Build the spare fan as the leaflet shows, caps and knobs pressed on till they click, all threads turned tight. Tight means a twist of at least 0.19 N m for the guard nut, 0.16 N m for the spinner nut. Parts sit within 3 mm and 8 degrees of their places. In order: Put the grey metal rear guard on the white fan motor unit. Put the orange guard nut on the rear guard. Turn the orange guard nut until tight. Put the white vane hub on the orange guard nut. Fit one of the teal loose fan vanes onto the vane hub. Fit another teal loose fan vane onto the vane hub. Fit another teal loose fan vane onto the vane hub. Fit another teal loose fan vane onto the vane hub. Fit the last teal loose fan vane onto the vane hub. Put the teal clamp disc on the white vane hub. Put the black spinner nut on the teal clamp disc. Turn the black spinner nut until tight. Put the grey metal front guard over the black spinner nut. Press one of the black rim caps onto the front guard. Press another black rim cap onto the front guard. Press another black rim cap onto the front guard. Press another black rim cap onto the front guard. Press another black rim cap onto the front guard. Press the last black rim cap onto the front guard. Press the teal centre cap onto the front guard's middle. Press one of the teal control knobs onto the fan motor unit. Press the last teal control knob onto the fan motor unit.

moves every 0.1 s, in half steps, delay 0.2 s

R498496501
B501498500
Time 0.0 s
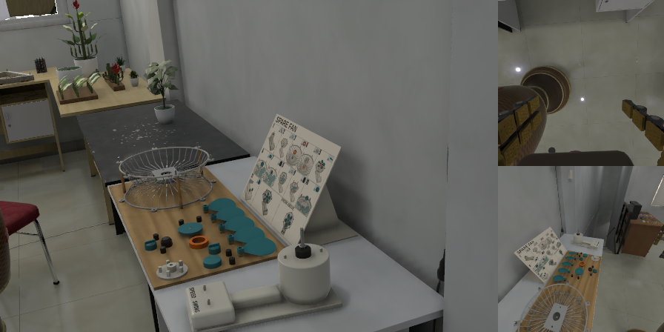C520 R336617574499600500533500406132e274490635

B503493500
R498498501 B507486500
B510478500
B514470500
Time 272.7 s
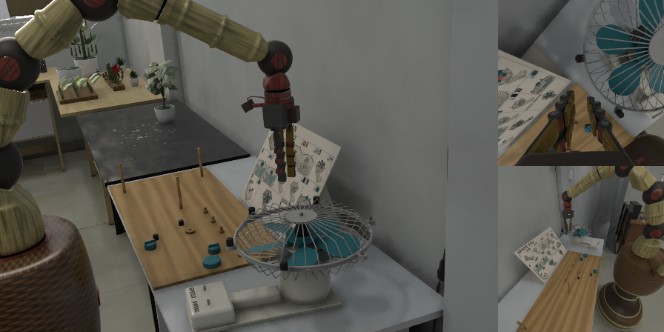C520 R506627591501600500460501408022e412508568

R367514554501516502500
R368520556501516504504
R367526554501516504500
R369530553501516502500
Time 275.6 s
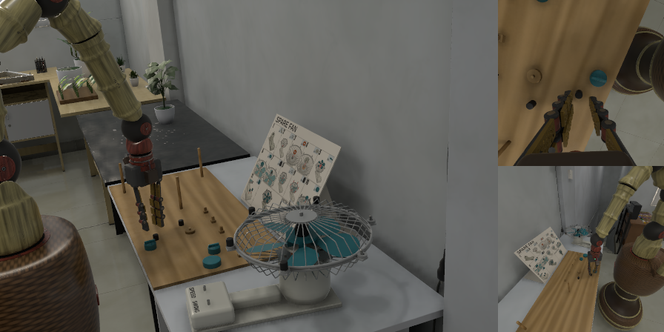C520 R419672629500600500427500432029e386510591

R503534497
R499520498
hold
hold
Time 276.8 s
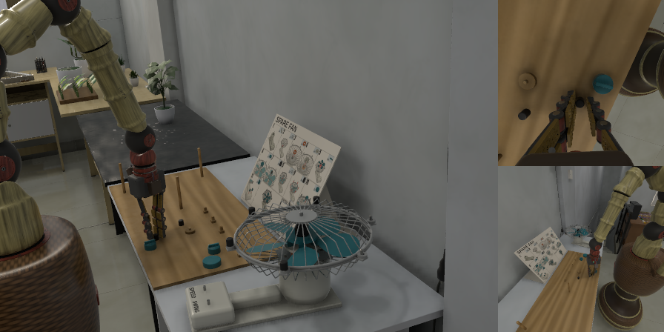C520 R420679628500600500427500432015e390515595

hold
hold
hold
hold
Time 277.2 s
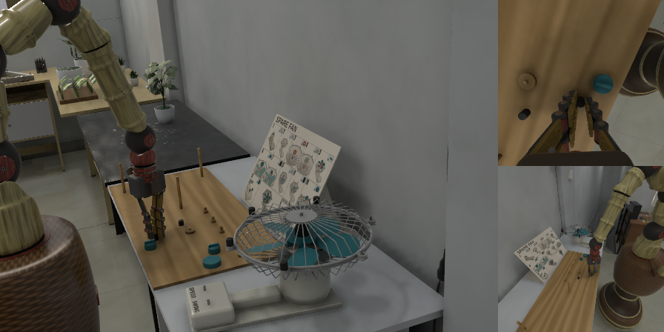C520 R420679628500600500427500432014e390515595

hold
hold
R499476498
R499458498500502500500
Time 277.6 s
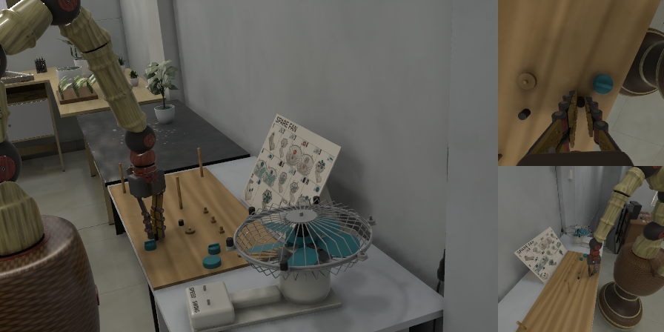C520 R420679628500600500427500432013e390515595

R503448495
R505452495500504500500
R514444490500506500500
R525430485500506500500
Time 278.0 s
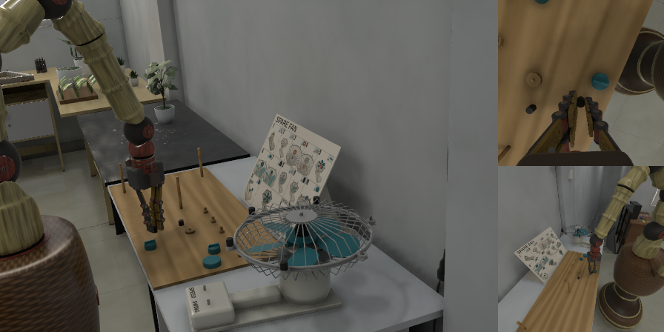C520 R420671628500600500426500433013e386509590

R547412473500508500500
R566404460498510501500
R586404450498512501500
R599412445498512501500
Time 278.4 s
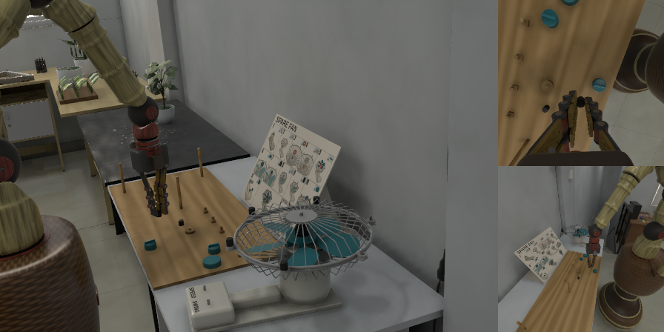C520 R427657624500600501423501436013e383504582

R608422440498512499500
R611432435498512499500
R615440434498510499500
R619444433499510498500
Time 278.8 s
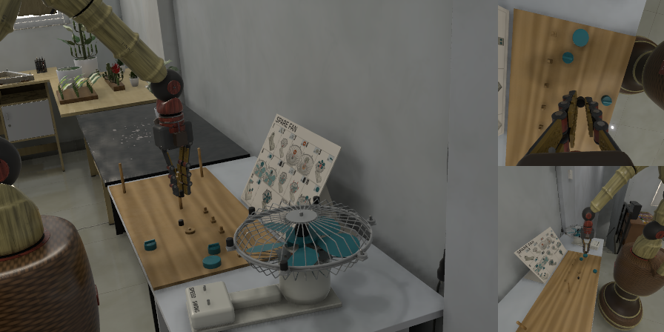C520 R450639611499600500417500444013e385498571

R620450431499512498500
R622456430499512498500
R622462430498512499500
R624466430498512499500
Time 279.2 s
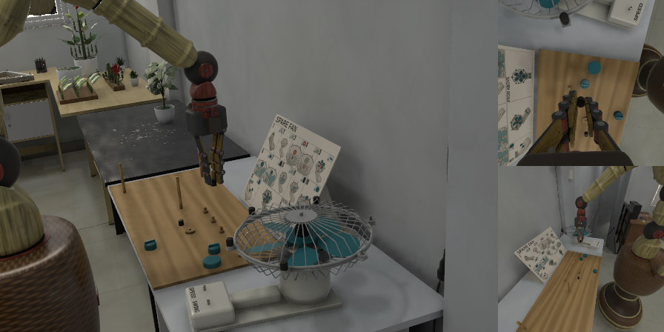C520 R471630600499600501413500450013e391498568

R624468430498512499500
R626472427499512498500
R626478427499512496500
R626482427499512496500
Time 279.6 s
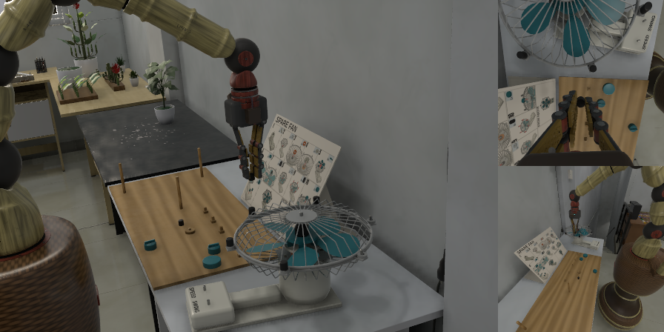C520 R499623584499600500409499458013e409505564

R624486430499512498500
R624492430499512498500
R624500430499512498500
R624506430499512496500
